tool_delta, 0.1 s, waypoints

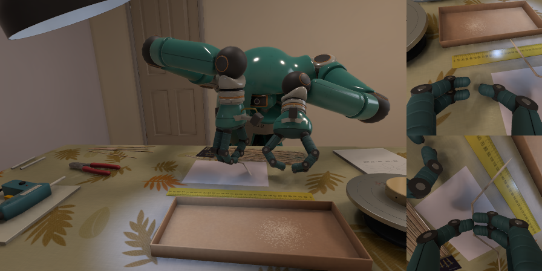R 60 223 546, -1 100 0, -70 0 -71, 0, tips 0 -9 130, 12 5 131, -12 5 131. L 184 236 502, -25 79 -56, -92 -1 40, 13, tips 0 15 129, 12 -14 131, -12 -14 131. Camera 266, -2 27 96, 100 6 0

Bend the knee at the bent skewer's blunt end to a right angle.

R500500492500500461501t500508494i500493496m500493496 L500500500502500499499t500501500i500500499m500500499
